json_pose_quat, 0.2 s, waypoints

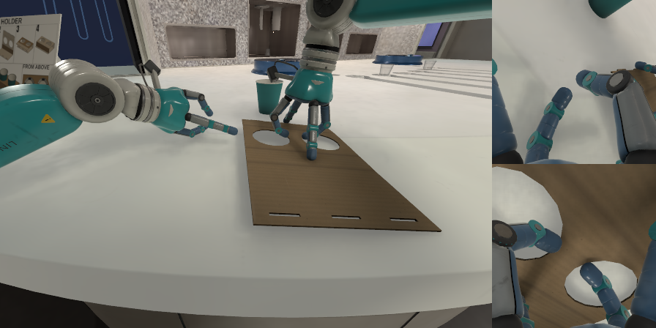R 528 -102 966, -3 14 -99, 5 -99 -14, 27, tips 0 -23 111, 92 0 112, 0 18 111, -89 0 115. L 587 90 987, 71 -57 -41, 27 -32 91, 11, tips 0 12 123, 95 0 110, 0 -12 123, -95 0 110. Base. Head 0 31. Camera 166 0 1125, 85 0 -52, 0 -100 0
{"right": {"position": [0.528, -0.102, 0.966], "rotation": [0.072, -0.997, -0.024, 0.014], "gripper": 0.027, "thumb": [0.000, -0.023, 0.111], "index": [0.092, 0.000, 0.112], "middle": [0.000, 0.018, 0.111], "ring": [-0.089, 0.000, 0.115]}, "left": {"position": [0.587, 0.090, 0.987], "rotation": [0.481, 0.771, 0.331, 0.254], "gripper": 0.011, "thumb": [0.000, 0.012, 0.123], "index": [0.095, 0.000, 0.110], "middle": [0.000, -0.012, 0.123], "ring": [-0.095, 0.000, 0.110]}, "base": [0.000, 0.000, 0.000], "head": [0.001, 0.549]}

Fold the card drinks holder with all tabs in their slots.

{"right": {"position": [0.528, -0.103, 0.974], "rotation": [0.107, -0.994, -0.024, 0.013], "gripper": 0.013, "thumb": [0.000, -0.019, 0.109], "index": [0.087, 0.000, 0.116], "middle": [0.000, 0.013, 0.108], "ring": [-0.086, 0.000, 0.117]}, "left": {"position": [0.587, 0.090, 0.986], "gripper": 0.010, "index": [0.097, 0.000, 0.108], "ring": [-0.097, 0.000, 0.108]}, "head": [-0.001, 0.547]}
